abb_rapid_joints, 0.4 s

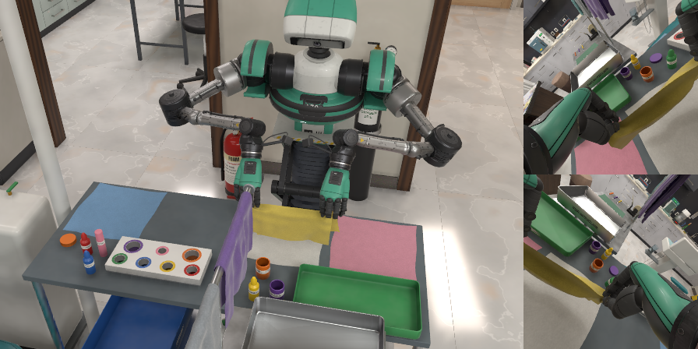R joints 75 50 -69 119 48 -81 62, 501 -113 150, 0 4 -100, 100 8 0, 0, tips 15 35 123, 21 45 124, 5 42 123, -13 47 122, -28 49 109. L joints 67 43 -61 119 43 -86 60, 501 89 149, 1 -3 -100, -100 9 -1, 0, tips 17 -34 123, 21 -46 124, 5 -43 123, -13 -47 122, -28 -49 109. Torso joints 258. Base. Camera 1652 125 1115, -79 -15 -59, -19 98 1
T_ROB_R: MoveAbsJ [74.6,49.9,-68.7,119.5,48.4,-80.7,62.0], vmax, fine, tool0;
T_ROB_R: g_MoveTo 0.0;
T_ROB_R: Set_thumb [15.3,34.7,122.9];
T_ROB_R: Set_index [20.9,44.7,123.7];
T_ROB_R: Set_middle [4.9,42.2,122.8];
T_ROB_R: Set_ring [-12.8,46.8,121.6];
T_ROB_R: Set_little [-27.7,49.0,109.0];
T_ROB_L: MoveAbsJ [67.3,43.2,-61.4,118.5,42.7,-86.2,59.7], vmax, fine, tool0;
T_ROB_L: g_MoveTo 0.0;
T_ROB_L: Set_thumb [16.6,-33.6,123.1];
T_ROB_L: Set_index [21.4,-46.4,124.3];
T_ROB_L: Set_middle [4.6,-42.9,123.3];
T_ROB_L: Set_ring [-12.8,-47.3,122.0];
T_ROB_L: Set_little [-27.6,-49.0,109.1];
Set_torso [258.0];
Set_base [0.0,0.0,0.0];

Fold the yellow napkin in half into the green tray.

T_ROB_R: MoveAbsJ [74.5,50.1,-68.6,119.6,48.5,-80.6,61.9], vmax, fine, tool0;
T_ROB_R: Set_thumb [21.2,73.6,101.0];
T_ROB_R: Set_index [17.7,24.1,111.6];
T_ROB_R: Set_middle [5.0,34.8,118.2];
T_ROB_R: Set_ring [-12.8,47.6,121.4];
T_ROB_R: Set_little [-27.2,49.6,108.7];
T_ROB_L: MoveAbsJ [67.4,43.1,-61.4,118.5,42.7,-86.3,59.7], vmax, fine, tool0;
T_ROB_L: Set_thumb [21.4,-73.6,101.1];
T_ROB_L: Set_index [17.3,-22.8,111.6];
T_ROB_L: Set_middle [5.3,-34.6,118.0];
T_ROB_L: Set_ring [-12.7,-48.0,121.9];
Set_base [15.1,110.4,0.1];
